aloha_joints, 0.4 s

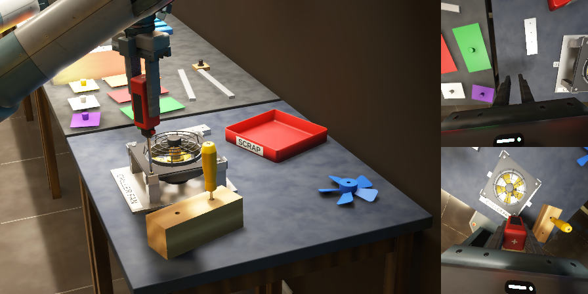R joints 127 26 -108 121 -62 74 -122, 454 -78 229, 0 -1 -100, 46 -89 1, 42. L joints 92 57 -84 119 95 -96 70, 517 297 129, 0 0 -100, 12 -99 0, 22. Torso joints 604. Base. Camera 139 -1435 777, 30 86 -42, 94 -35 -3
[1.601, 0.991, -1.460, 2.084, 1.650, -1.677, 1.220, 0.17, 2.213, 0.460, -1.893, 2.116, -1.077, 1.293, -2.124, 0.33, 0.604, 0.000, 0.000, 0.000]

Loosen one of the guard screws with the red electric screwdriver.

[1.601, 0.989, -1.460, 2.079, 1.650, -1.678, 1.218, 0.17, 2.208, 0.456, -1.912, 2.122, -1.089, 1.271, -2.123, 0.25, 0.603, 0.000, 0.000, 0.000]
